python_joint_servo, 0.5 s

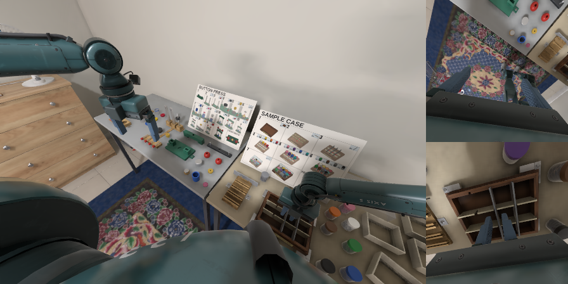R joints 82 42 -120 106 -107 58 -90, 391 -193 835, -1 0 -100, -34 -94 0, 22. L joints -26 114 32 117 111 -83 38, 373 338 1128, 0 0 -100, 0 -100 0, 110. Torso joints 473. Base. Head 16 43. Camera 109 23 1407, 71 20 -68, 28 -96 0
right.servo_j([1.436, 0.733, -2.095, 1.845, -1.863, 1.020, -1.571])
right.gripper.move(0.022)
left.servo_j([-0.453, 1.997, 0.553, 2.046, 1.938, -1.451, 0.663])
left.gripper.move(0.110)
torso.move(0.473)
base.move(0.000, 0.000, 0.000)
head.move(0.281, 0.746)

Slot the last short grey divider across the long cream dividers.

right.servo_j([1.435, 0.571, -1.973, 1.691, -1.753, 1.116, -1.191])
